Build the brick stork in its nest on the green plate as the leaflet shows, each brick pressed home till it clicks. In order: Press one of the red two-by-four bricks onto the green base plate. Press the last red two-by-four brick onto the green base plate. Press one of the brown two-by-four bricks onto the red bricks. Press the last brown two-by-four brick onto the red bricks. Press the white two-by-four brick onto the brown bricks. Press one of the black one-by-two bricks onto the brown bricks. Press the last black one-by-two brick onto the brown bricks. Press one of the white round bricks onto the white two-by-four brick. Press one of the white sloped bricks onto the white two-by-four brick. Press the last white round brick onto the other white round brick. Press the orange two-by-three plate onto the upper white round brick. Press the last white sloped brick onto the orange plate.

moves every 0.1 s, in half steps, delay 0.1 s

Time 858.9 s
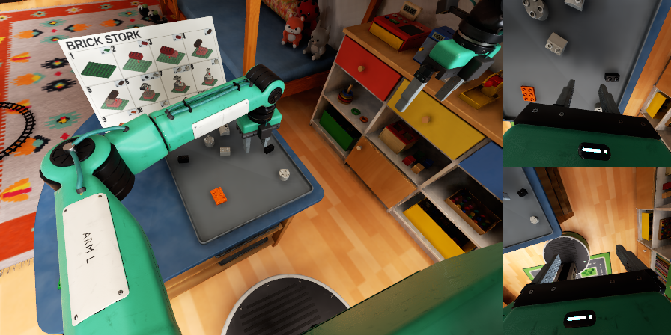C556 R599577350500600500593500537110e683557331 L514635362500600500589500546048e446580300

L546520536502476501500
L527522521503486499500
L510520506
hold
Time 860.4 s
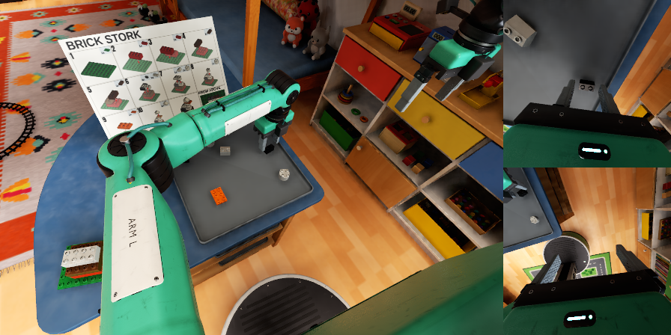C556 R599577350500600500593500537110e683556331 L524644370500600500579500561048e459585305

L502512497
L501506498
hold
hold
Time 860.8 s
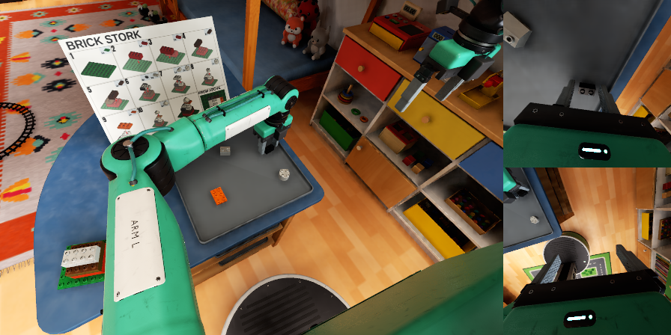C556 R599577350500600500593500537110e683556331 L524648370500600500579500561048e459586305

hold
L503500499502500501472
hold
L501498498500500500500
hold
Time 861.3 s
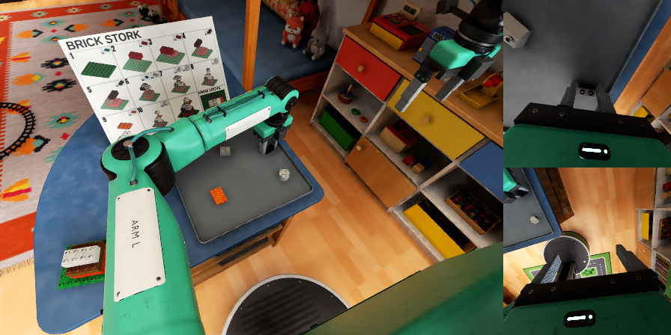C556 R599577350500600500593500537110e683556331 L524648371499600501579500561031e459586305

hold
hold
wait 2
L504488498
L500472496
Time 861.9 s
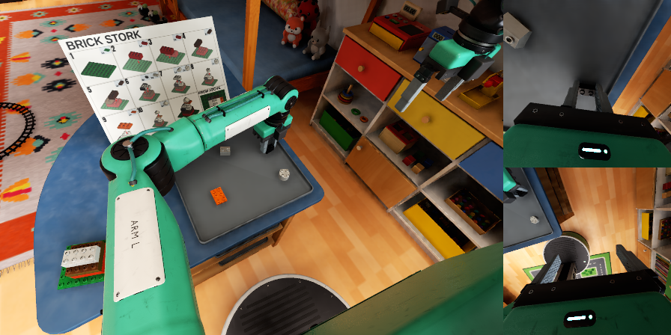C556 R599577350500600500593500537110e683556331 L524647370500600501579500561031e459586305

L483454485500502500500
L463446471500504500500
L443452455500506500500
L427464443499508502500e420482458
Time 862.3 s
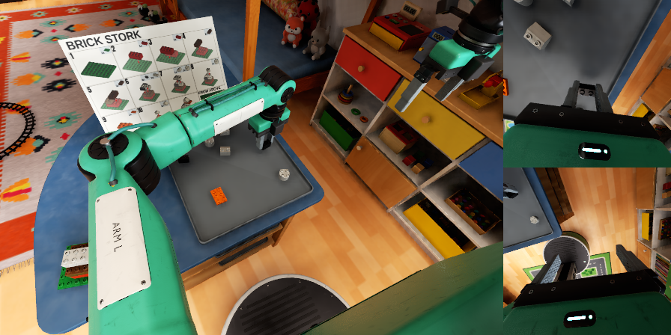C556 R599577350500600500593500537110e683556331 L519638366500600501581499559031e453583303

L418478438497510501500e417488449
L416486437497510501500e418492442
L416490434497510501500
L416492434500510500500
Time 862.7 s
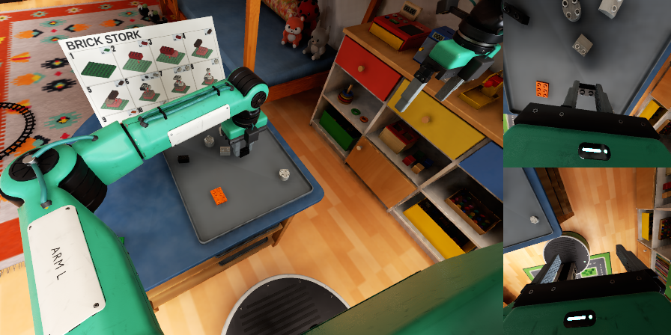C556 R599577350500600500593500537110e683557331 L501633353500600501585500553031e435579292

L416494434500510500500
L414494433497510501500
L415492436497510501500e437492419
L415492436499510502500e440488413
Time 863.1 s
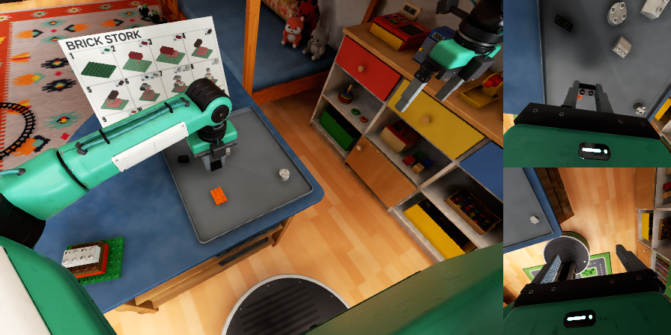C556 R599576350500600500593500537110e684557331 L484632341500600501588500547031e418579276

L416492434499510502500e444490409
L416492434499510502500
L415492436500508500500
L416492437498508499500
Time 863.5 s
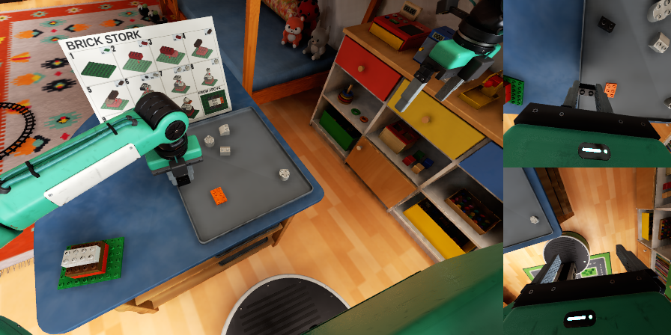C556 R599577350500600500593500537110e684557331 L463630325500600501592500540031e406576255

L418492435497510501500
L417492435499510502500
L416492437499510502500e481488403
L416492437500510500500e486484401
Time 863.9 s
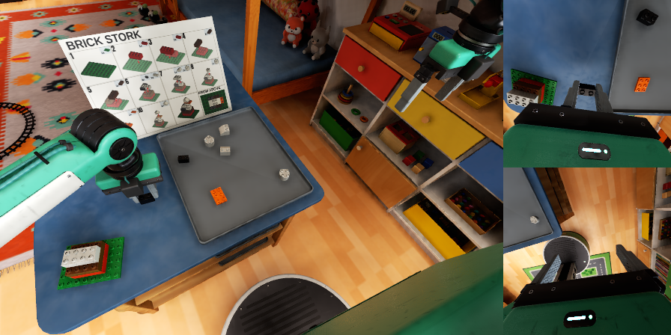C556 R599577350500600500593500537110e684557331 L444628311500600501594500533031e399575233

L416492437500510500500e493488405
L416492434499510502500e498492408
L418494435499508502500e502490413
L423500441499508502500
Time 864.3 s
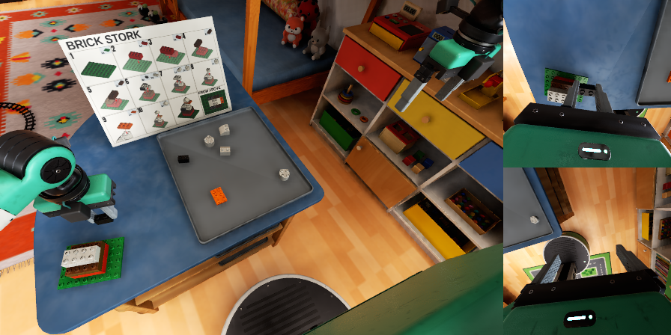C556 R599577350500600500593500537110e684556331 L426627297500600501597500526031e397572211

L434506450499508502500
L452512463500506500500
L475516479500504500500
L492516493
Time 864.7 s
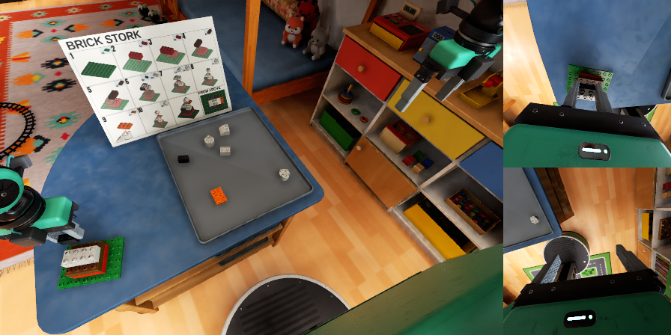C556 R599576350500600500593500537110e684557331 L413629288501600501598499521031e398570196

L501510498
hold
L503500499
hold
hold
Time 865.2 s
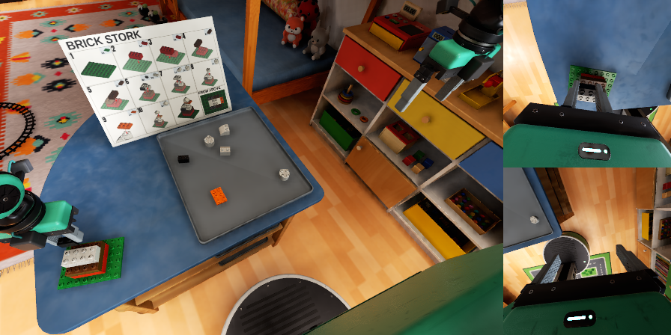C556 R599577350500600500593500537110e684557331 L412631287500600500598500520031e398570195

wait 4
L504508498
L505518496499502502500
L504522493
L502518492
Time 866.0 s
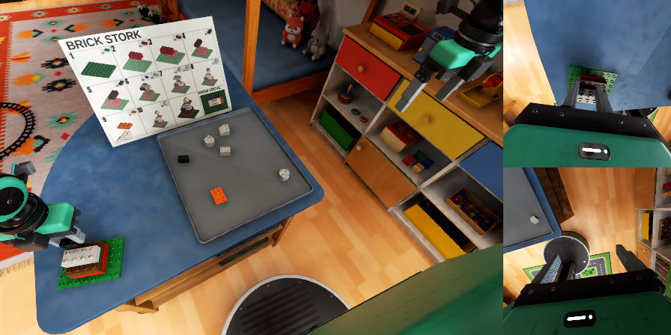C556 R599577350500600500593500537110e684557331 L412633287500600500598500520031e398571195

L503512495
L504508498
L503508499
L501508498
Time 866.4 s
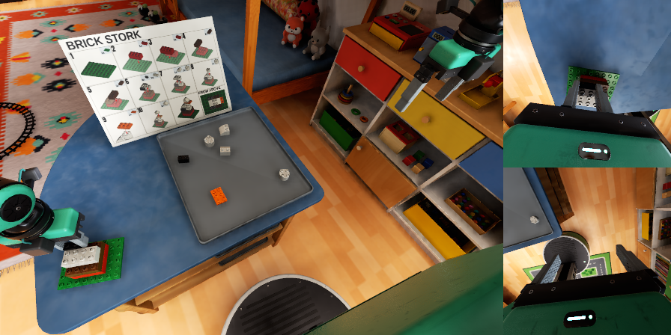C556 R599577350500600500593500537110e684557331 L413637286500600500598500519031e399571195

L501512498
L501516498
L501514498
L501512498
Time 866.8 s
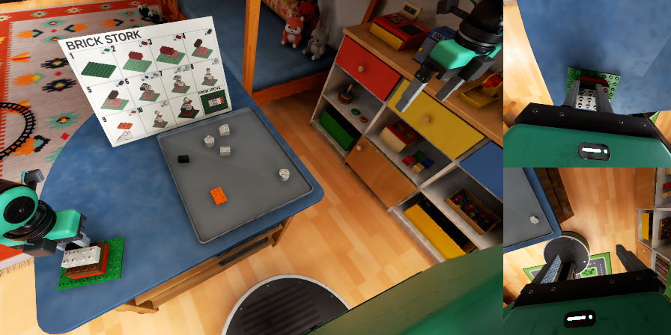C556 R599577350500600500593500537110e684557331 L413638286500600500598500519031e399571195

L501506498497500501500
L501502498
hold
hold
